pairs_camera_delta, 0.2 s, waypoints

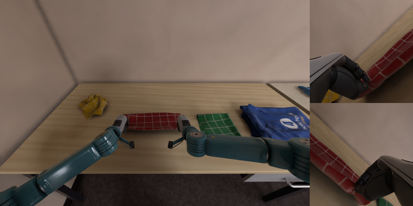R 128 128 631, 0 42 91, 0 -91 42, 0, tips 14 45 122, 17 57 125, 4 54 123. L -156 128 631, 1 42 91, 0 91 -42, 0, tips 15 -43 122, 23 -55 125, 4 -54 123. Base. Head 0 40. Camera 1342, 0 -77 -64

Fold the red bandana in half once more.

R: position x=+2 y=+27 z=-4 rotation rx=+0.5 ry=+0.4 rz=-0.4 thumb thumb_x=+4 thumb_y=+19 thumb_z=-9 index index_x=+2 index_y=-19 index_z=-8 middle middle_x=+1 middle_y=-5 middle_z=-3 | L: position x=-1 y=+27 z=-4 rotation rx=+0.5 ry=+0.0 rz=+0.0 thumb thumb_x=+3 thumb_y=-19 thumb_z=-9 index index_x=-4 index_y=+16 index_z=-7 middle middle_x=+0 middle_y=+5 middle_z=-3 | base forward=+0 left=+0 turn_left=+0.0
